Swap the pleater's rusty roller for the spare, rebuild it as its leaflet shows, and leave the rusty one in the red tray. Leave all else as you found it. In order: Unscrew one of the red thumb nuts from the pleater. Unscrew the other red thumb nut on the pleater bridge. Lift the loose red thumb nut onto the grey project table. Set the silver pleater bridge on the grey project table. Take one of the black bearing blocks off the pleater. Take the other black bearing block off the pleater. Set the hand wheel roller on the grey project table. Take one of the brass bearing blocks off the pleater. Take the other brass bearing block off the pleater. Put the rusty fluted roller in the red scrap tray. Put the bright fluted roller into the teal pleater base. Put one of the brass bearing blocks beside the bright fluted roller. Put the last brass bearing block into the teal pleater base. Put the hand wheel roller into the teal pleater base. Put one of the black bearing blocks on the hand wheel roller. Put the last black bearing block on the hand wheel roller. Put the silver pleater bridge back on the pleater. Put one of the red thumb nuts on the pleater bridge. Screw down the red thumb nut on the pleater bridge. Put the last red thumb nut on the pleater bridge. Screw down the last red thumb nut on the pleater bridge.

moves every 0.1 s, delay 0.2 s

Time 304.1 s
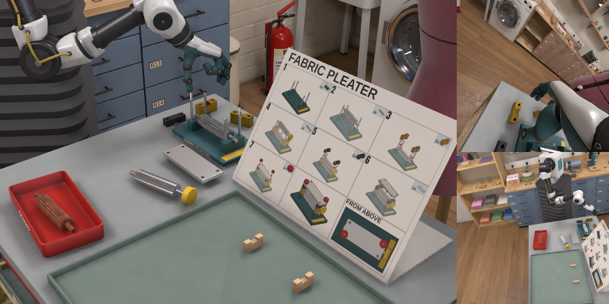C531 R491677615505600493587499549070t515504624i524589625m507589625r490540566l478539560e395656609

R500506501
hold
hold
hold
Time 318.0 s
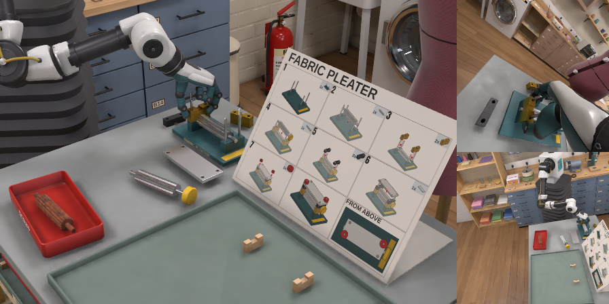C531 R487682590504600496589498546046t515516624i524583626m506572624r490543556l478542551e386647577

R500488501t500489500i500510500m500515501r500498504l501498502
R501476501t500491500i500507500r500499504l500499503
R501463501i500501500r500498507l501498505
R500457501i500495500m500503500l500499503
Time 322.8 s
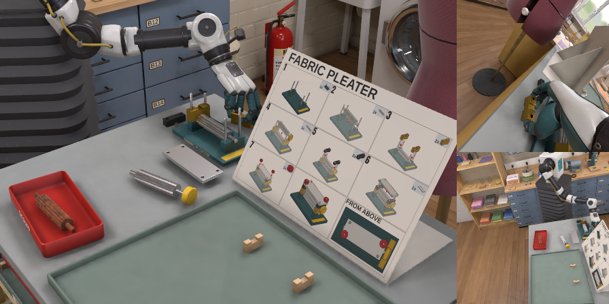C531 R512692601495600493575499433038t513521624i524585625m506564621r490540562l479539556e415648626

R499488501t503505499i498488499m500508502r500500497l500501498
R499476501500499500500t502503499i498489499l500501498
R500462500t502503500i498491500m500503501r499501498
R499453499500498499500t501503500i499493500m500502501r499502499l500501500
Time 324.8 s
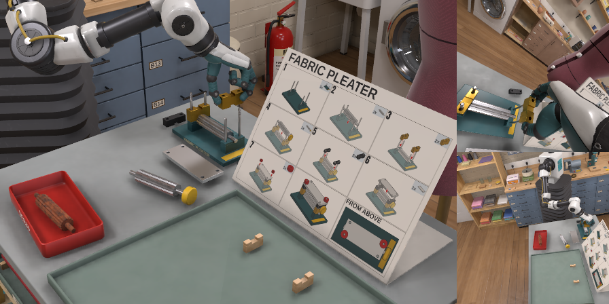C531 R507661566505600494590499544046t515515624i524581626m506571625r490543558l479541553e407633568

R499497501t501508499i500492499m500501500l500500499
Rt501506499i499493499m500502501
Rt501505499m500503501r500499501l500500501
Rr500499502l501499502
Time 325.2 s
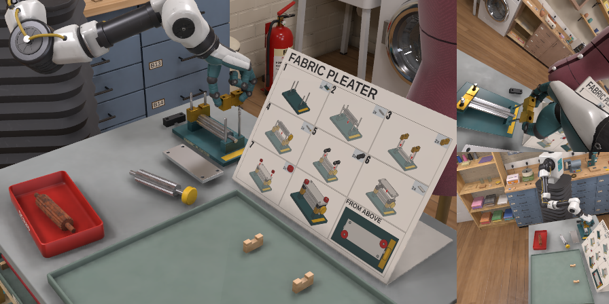C531 R507661565505600494589498546045t515516625i525582626m506570624r490543556l478542551e407631566

Rt501508499i499492499m500500499
Rt502513498i499491499m500497499
Rt502516498i499489499m500496499r499501499l500501499
Rt502517498
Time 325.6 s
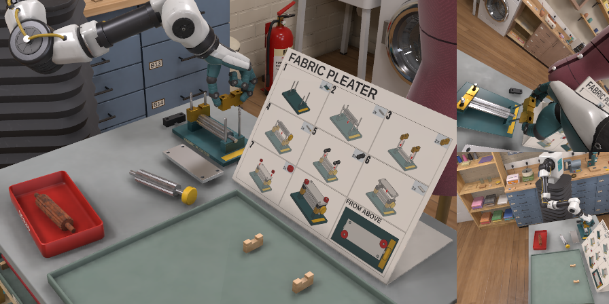C531 R507661565505600494589498546047t515515624i524581625m506571624r490542558l479541553e407631566

Rt501514498i499489499r500501498
R501502502500499501500t501510499i499490499m500501500l500500499
R503506502501498502500t501507499i499491499m500502500
R503507502t502505500i499492500m500503501
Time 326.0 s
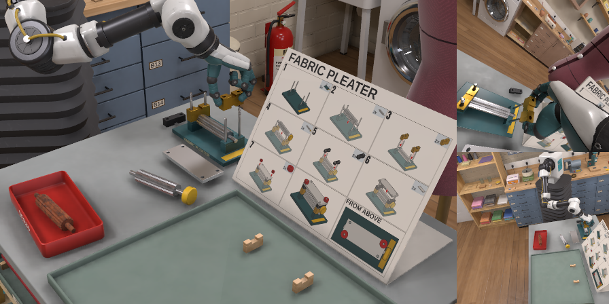C531 R507662565504600494589499546043t514517624i524582626m506568624r490543556l478542551e408632567

R501506502t502504500i499493500m500503501r500499501l501500501
Rt502505500r500499502
R498499501t501509499i499492499m500499500
Rt501512498i499491499r499500500
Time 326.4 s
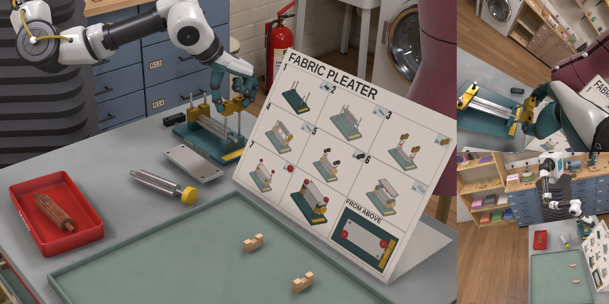C531 R508665566503600495588500547047t515515625i524581626m506572625r490542557l479541552e409633569

Rt501514498i499490499m500497499r499501499
R499498502t501512498i499491499r500501498l500500499
R499501502t501510499m500499500
R499504501t501508499i499492499m500501500
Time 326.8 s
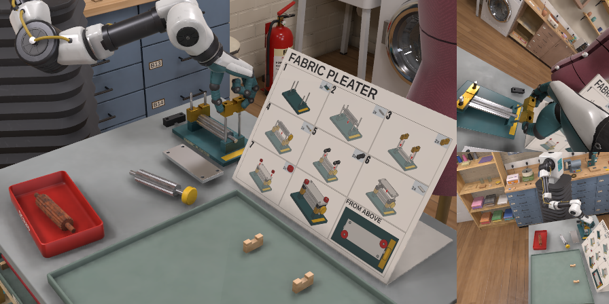C531 R508665566503600495588500547044t515516624i524582626m506569624r490543557l479542552e409633569

R499505501t501507499
R499504501t501506499m500502500
R499502501t501507499r500500501l500500501
Rt501510499i500491499m500500501
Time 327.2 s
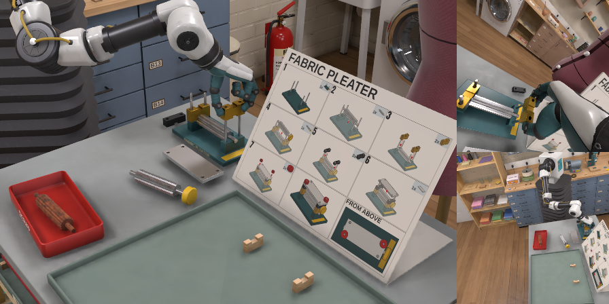C531 R508668566503600496588500547046t515515624i524582625m506570624r490543556l478541551e409633570

Rt501514498i499490499m500498500
Rt501515498i499489499m500497499r499500499l500500499
R499498501t502512498i499491499m500499499
R499506501t502509499i499492499m500501500
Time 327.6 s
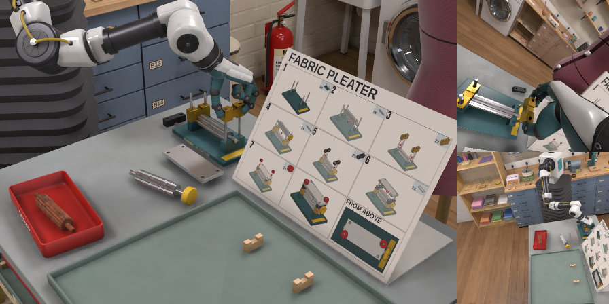C531 R508668566503600495588500547045t514516624i524581625m506570624r490543557l478542552e409634570

R499516501t502507499m500502501
R499523501i499492500m500502501
R500525501l501500501
R499520501t501509499i499491499
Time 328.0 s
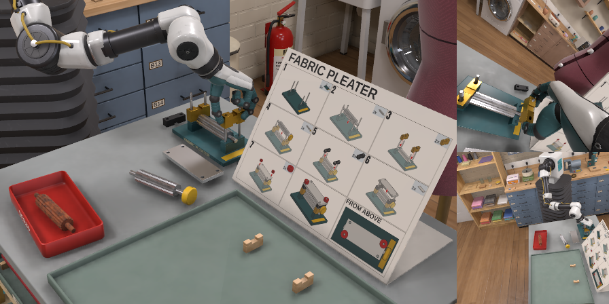C531 R508673566503600495588500547045t515516624i524582625m506570624r489543556l478542551e409635571

R499513502t501510499i499490499m500499500
R499505501t501511499
Rl500500499
Ri499492499
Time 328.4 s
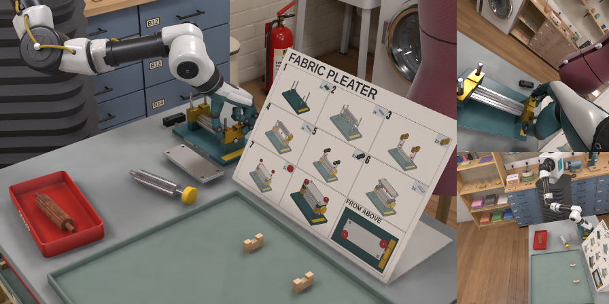C531 R508682566503600496588499548045t515515624i524581626m506570624r489543556l478542552e409637574

R499499501t502509499
R499500501t501507500i499494500
Rt500503500i500497500
Rt500499500i500501500m500501500
Rt500497500i500503500m500503500
R500498501t500495500i500504500m500506500
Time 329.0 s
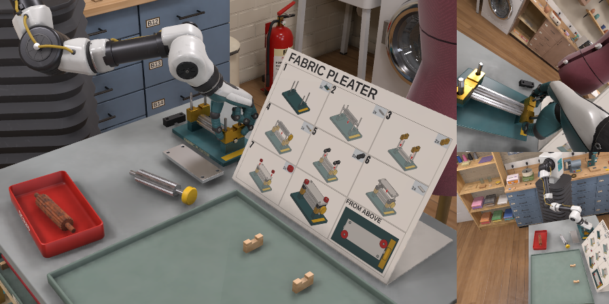C531 R508682566503600495588500547046t514515624i524583626m506570624r489543556l478542551e409637574

R500489501t500490500i500510500m500516501r500498503l500500503
R499477501t501492500i500506500m500515501r500498506l500499503
R499465501i500501500r501498506l501498506
R499457501r500500502l501499503
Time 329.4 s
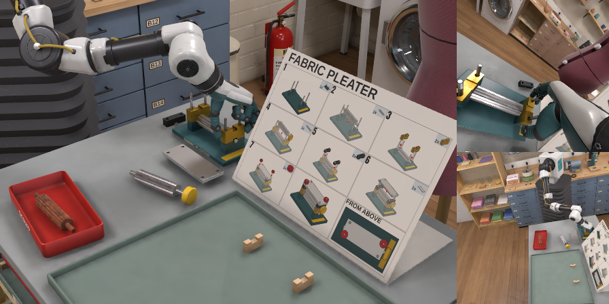C531 R508678566503600495588500547067t514506625i524591626m506584625r490541559l478541553e409636573

R496460498500498500500i500498500r500500502
R491471494500497500500t500505500i500497500m500495500r500500504l501499504
R481485485499494500500t500511500i500489500m500490500
R472495476498491499500i500489500m500495500
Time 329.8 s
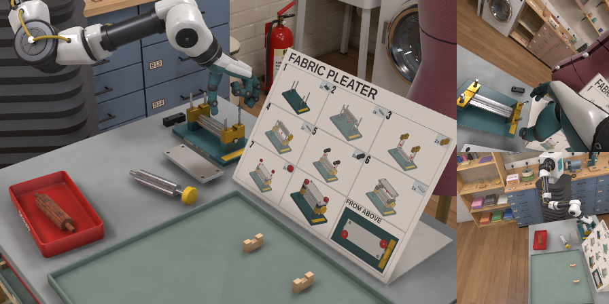C531 R506663564503600495587500549067t515506624i524588626m506587625r490540564l479540557e408631566

R470500473499490499500t500504500i500496500m500495500
R473501476499491499500t500503500i500497500m500497500
R477504480499492499500t500506499i499496499m500495499r500500499l500500499
R479508483499493499500t500502500i500498500m500499500r500499500
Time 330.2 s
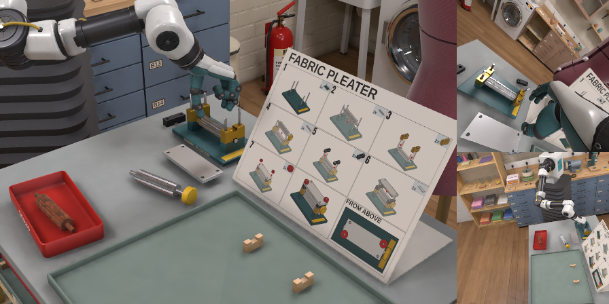C531 R495663553505600493580500561050t515515625i524579626m506579625r490540566l479539560e396619552

R476516479499492499500r500500501
R472522475499490499500i500501500r500500501
R468525471499490499500t500499500l500500501
R469524472498490499500
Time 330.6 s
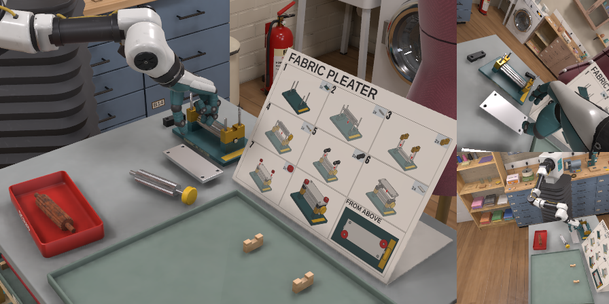C531 R487668545508599492572500569045t515517624i524577626m506577625r490540566l479539559e390612546

R472521476498491499500
R477516481499492499500
R484511487499494500500
R490507493500496500500
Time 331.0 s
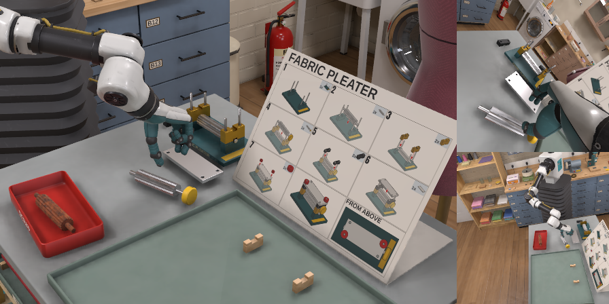C531 R473679532511599492561500579046t515516624i524577625m506577625r490540567l479539560e385604542

R494503497
hold
R499498501499500500500
hold
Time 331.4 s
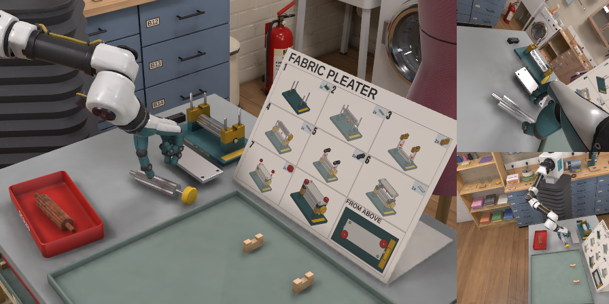C531 R471682530512599492558499581046t515516624i524577625m506577625r490540567l479539560e385605542

hold
R500506501
R500514501
R499519502
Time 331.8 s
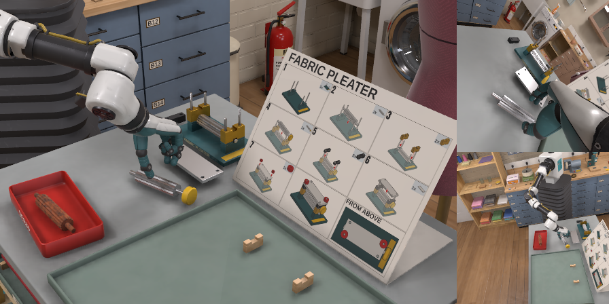C531 R471682530512599492558500581046t515516624i524577625m506577625r490540567l479539560e385605542

R499520501
R500516501
R500511502t500506500i500495500m500494500
Rt500512500i500488500m500488500
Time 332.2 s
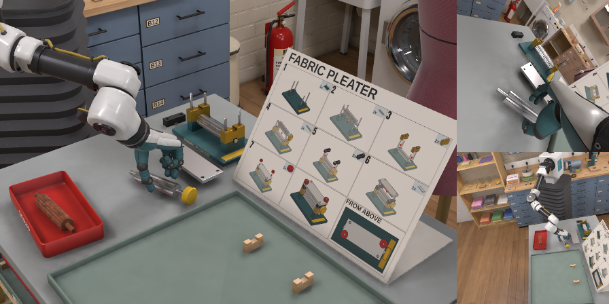C531 R471691529512599492558500581046t515516624i524577625m506577625r490540567l479539560e387613546

R499500502500501500500t500512500i500488500m500488500
Rt500511500i500489500m500489500
Rt500505499i500498500m500497499r500500499l500500499
Rt502516495i499494498m500493496r500500497l501500498
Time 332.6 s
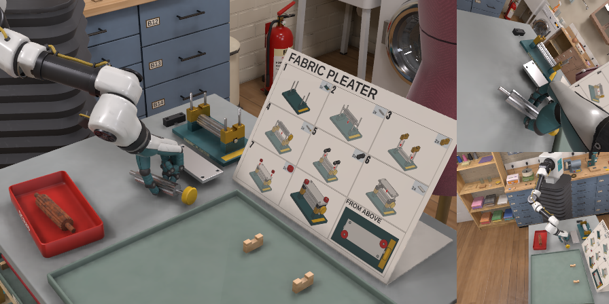C531 R471693530512599492559500581025t515527625i524566625m506566626r490540567l479539560e388617548

Rt503526490i498489496m499488494l501500497
R499498501500499500500t503527489i498487495m499486493r500500497
Rt503528489i498485495m499484493r500500497l501500497
Rt503527490r500500497
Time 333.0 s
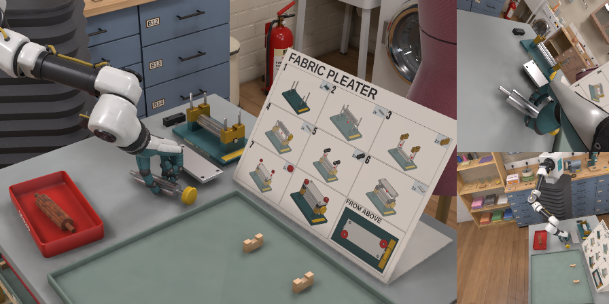C531 R471693530511599492558500581021t515530624i523565625m506566625r490540564l479539557e388617548

Rm500484494r500500497l501501498
Rm500485494r500500497l500500498
hold
R500496502t502528489i498486496r500501497l500500498
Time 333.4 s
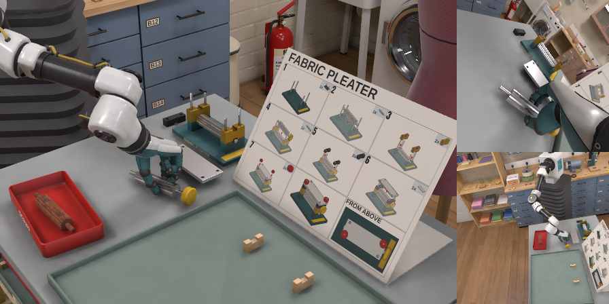C531 R471693530512599492558500581021t516529624i524564625m507565625r490540560l480539555e388617548

hold
hold
Rr499501499l500501499
hold
hold
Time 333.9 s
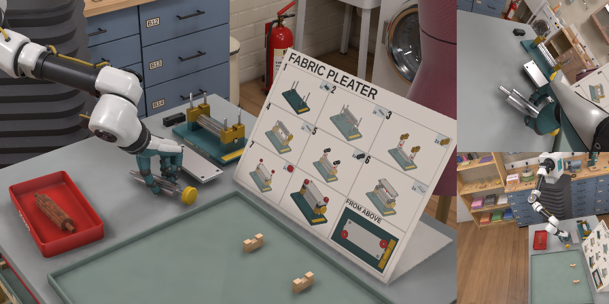C531 R471693530512599492558500581021t516529624i524564625m507565625r490541557l479540552e388617548

R500485502r500501499l500501499
R502474504499501500500
R508467515500503500500
R514465528501504501500
R520465536501505501500
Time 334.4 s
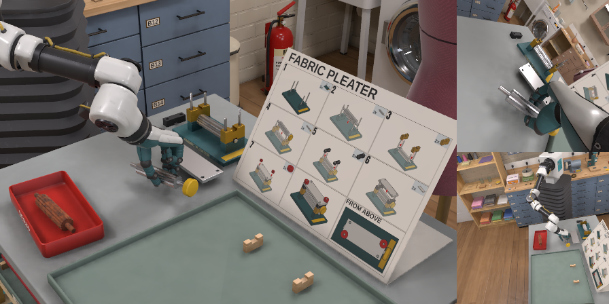C531 R473685532511599491560500580021t516529624i524564625m507565625r490542556l478541551e386610544

R522467539500506500500
R523468540500506500500
R523468540501506501500
R522470537501506501500
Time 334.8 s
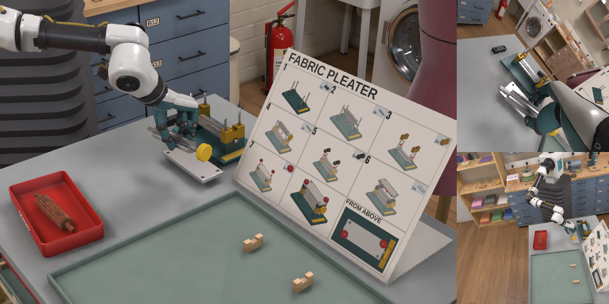C531 R481672548510599491566501575021t516529624i524564625m507565625r490542556l478541551e386606543

R520474534501506500500
R518481531501505500500
R517488529500504500500
R519492532500505500500
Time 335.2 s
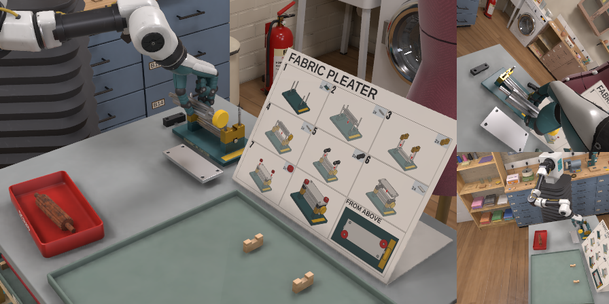C531 R489663561508599492571500570021t516529624i524564625m507565625r490542556l478541551e389614547

R520495534500505500500
R516501528500504500500
R510508519500503500500
R504519509
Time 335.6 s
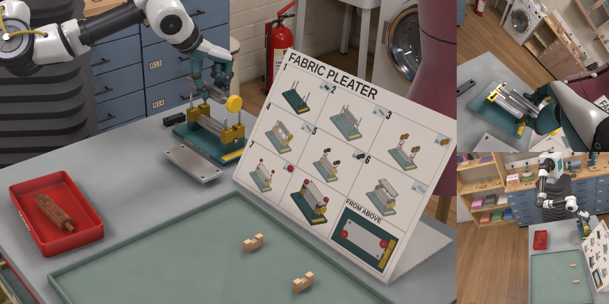C531 R498661575507599492577500564021t516529624i524564625m507565625r490542556l478541551e400632563

R500527503
R498524500
R498515501
R499505501
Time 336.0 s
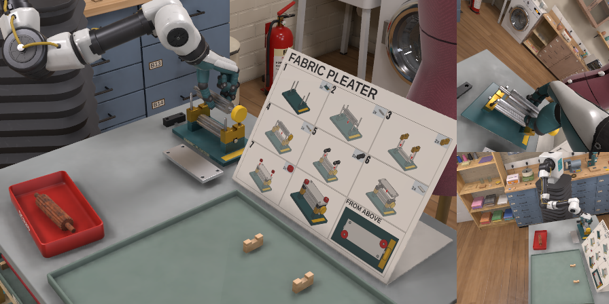C531 R499672577506599492577500563021t516529624i524564625m507565625r490542556l478541551e401638570

hold
hold
hold
hold
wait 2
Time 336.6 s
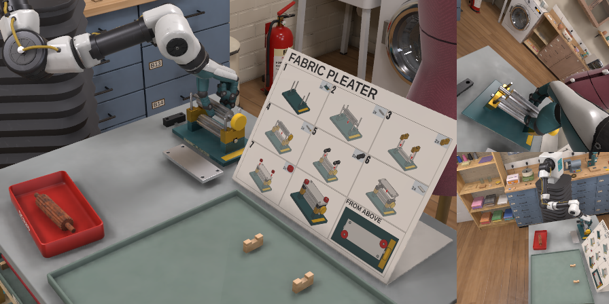C531 R499674577506599492577500563021t516529624i524564625m507565625r490542556l478541551e401638571

hold
hold
R499498502
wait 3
R499501501
R499506500
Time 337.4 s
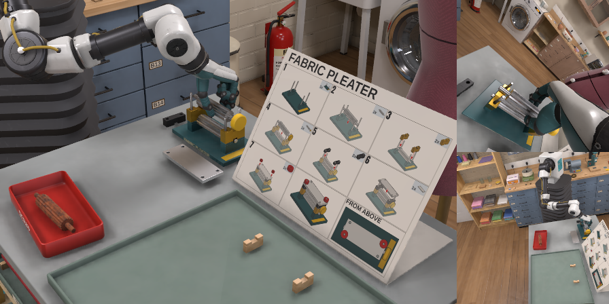C531 R499674577506599492577500563021t516529624i524564625m507565625r490542556l478541551e400639571

R499508501
R499507501
R499506501
R499504501
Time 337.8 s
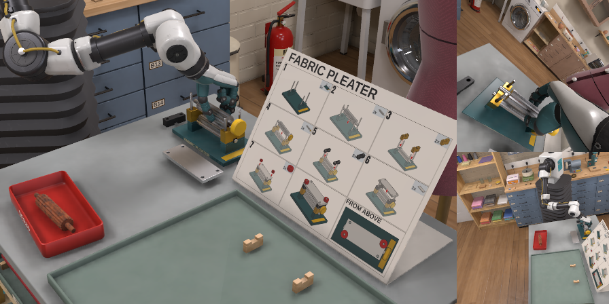C531 R499679577506599492577500563021t516529624i524564625m507565625r490542556l478541551e400640572

R499501501
hold
R499498501
hold
R499499501t501521493i499490497m499489496r500501500l500501500
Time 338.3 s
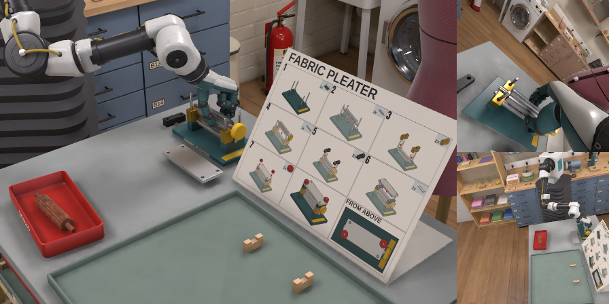C531 R499680577507599492577500563020t515529624i524564625m507565625r490542556l478541551e400640573

R499499501500501500500t500507498i500496499m499496499l500501500
Rt500499500i500501500m500501500r500499500l500499500
Rt500497500i500503500m500503500r500499500l500499500
R499497501t500496500i499505500m501505500
R499487501t500490500i499511500m500510500r500500503l501499503
R499475501500499500500t500492500i500508500m500507500r500499503
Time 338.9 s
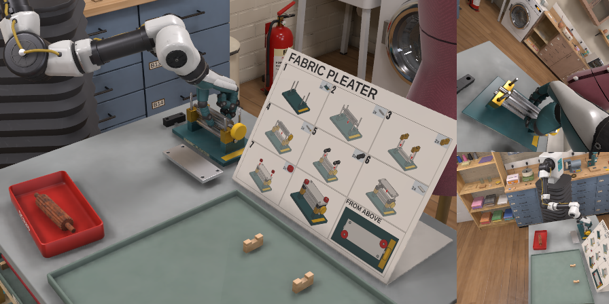C531 R499680577507599492578500563025t515527624i524566625m507567626r490542556l478541551e400640573

R500463501r500499507l501499506
R499457502500500500500
R492465508500502499500m499500500
R484477515500503499500t500495500i500505500m499505500r500500502l500500502
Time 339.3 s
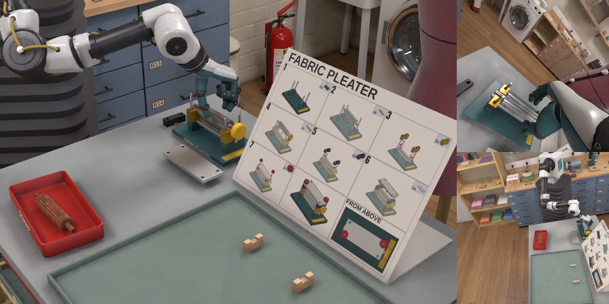C531 R499671577507599492577500563042t515518624i524575625m507575626r490540560l479540555e401637570

R473490526499505498500t500486501i500514500m500514500r500500502l500500502
R464499534498506497500t500487500r500500502
R462503536498506497500
R466503533498506498500
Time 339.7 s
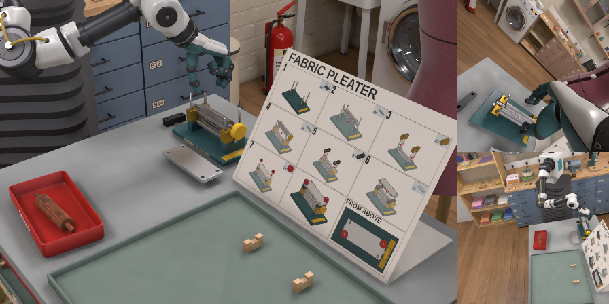C531 R493661583508599490580499559054t515513624i524581626m506581626r490540565l479539558e394635564

R473506526499505499500
R480511520499504499500
R485523517499503499500
R486535515499503499500
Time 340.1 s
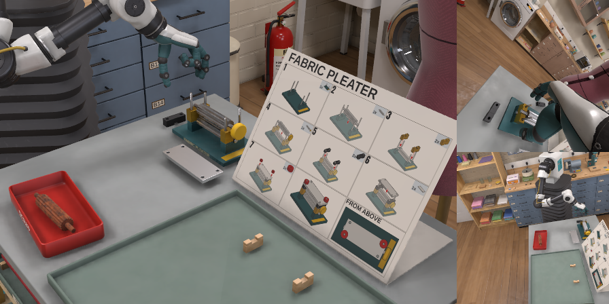C531 R477664597511598487586497552070t515504624i524589625m507589626r490540566l479539559e378646575

R489539511
R494537507499501500500
R498528503
R500518501
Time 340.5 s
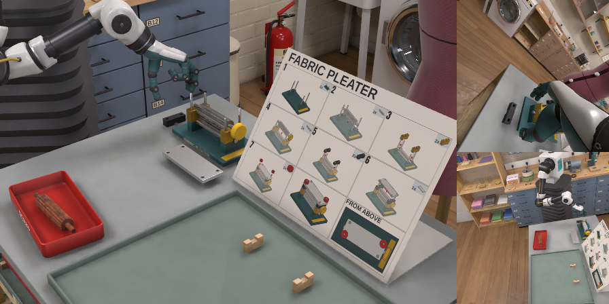C531 R472676601512598486587496549070t515504624i524589625m507589626r490540566l479539559e370652588

R500508501
hold
hold
hold
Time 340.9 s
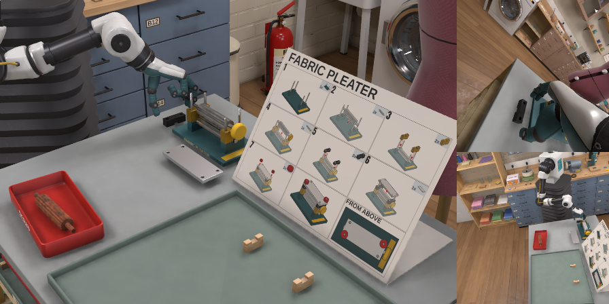C531 R471686602512598485587497548070t515504624i524589625m507589626r490540566l479539559e368654593

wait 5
R502500501
hold
hold
hold
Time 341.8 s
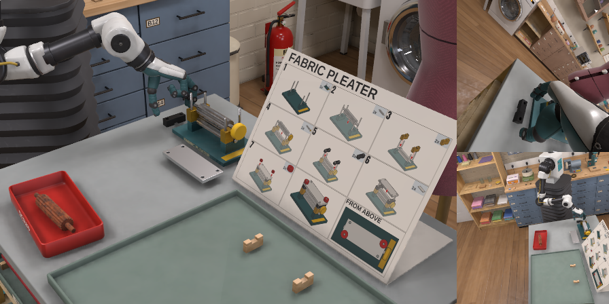C531 R471686602512598485587496548070t515504624i524589625m507589626r490540566l479539559e368654594

R500508501500502500500
R501516502500504500500
R501518502
R501514501500502500500t500508500i500494500m500494500
